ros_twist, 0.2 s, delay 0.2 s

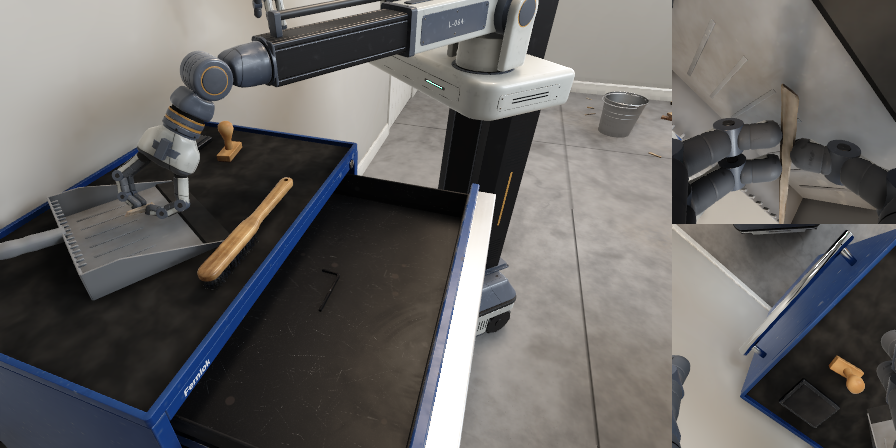R 538 18 351, 0 0 -100, 0 100 0, 126, tips 0 -75 146, 12 74 147, -12 74 147. L 876 341 141, 61 13 -78, -71 53 -47, 4, tips 0 13 129, 12 -9 130, -12 -8 130. Camera 814 1002 534, -32 -74 -59, -91 41 -2

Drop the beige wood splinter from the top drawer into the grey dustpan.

right_twist: {linear: {x: 0.000, y: 0.000, z: 0.000}, angular: {x: 0.00, y: 0.00, z: 0.00}}
right_gripper: {position: 0.126}
right_thumb: {thumb_x: 0.000, thumb_y: 0.000, thumb_z: 0.000}
right_index: {index_x: 0.000, index_y: 0.000, index_z: 0.000}
right_middle: {middle_x: 0.000, middle_y: 0.000, middle_z: 0.000}
left_twist: {linear: {x: -0.005, y: 0.003, z: 0.010}, angular: {x: 0.00, y: 0.00, z: 0.00}}
left_gripper: {position: 0.000}
left_thumb: {thumb_x: 0.000, thumb_y: 0.000, thumb_z: 0.000}
left_index: {index_x: 0.000, index_y: 0.000, index_z: 0.000}
left_middle: {middle_x: 0.000, middle_y: 0.000, middle_z: 0.000}
